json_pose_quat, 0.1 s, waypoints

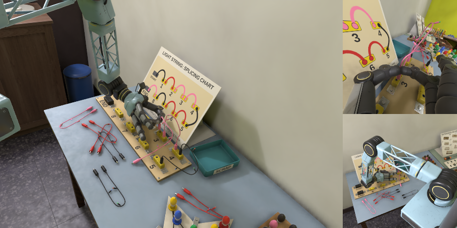R 675 -154 90, -3 -97 -25, -99 -2 17, 0, tips 0 -10 159, 30 100 174, 0 9 160, -30 109 170. Base. Camera -15 -559 751, 70 36 -61, 52 -85 9
{"arm": {"position": [0.675, -0.154, 0.090], "rotation": [0.473, 0.599, -0.518, 0.387], "gripper": 0.000, "thumb": [0.000, -0.010, 0.159], "index": [0.030, 0.100, 0.174], "middle": [0.000, 0.009, 0.160], "ring": [-0.030, 0.109, 0.170]}, "base": [0.000, 0.000, 0.000]}

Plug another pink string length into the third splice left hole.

{"arm": {"position": [0.679, -0.156, 0.086], "rotation": [0.473, 0.599, -0.517, 0.386], "thumb": [0.000, -0.002, 0.153], "index": [0.030, 0.095, 0.176], "middle": [0.000, -0.005, 0.152], "ring": [-0.030, 0.108, 0.170]}, "base": [0.001, 0.000, 0.000]}
